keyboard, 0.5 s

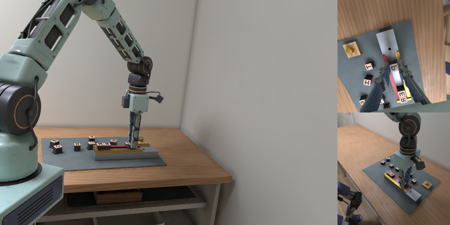R -82 413 1126, 1 100 0, 37 0 -93, 22. Camera 482, 3 25 97, 99 -12 0

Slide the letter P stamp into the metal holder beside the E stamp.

> a52 s20 x10
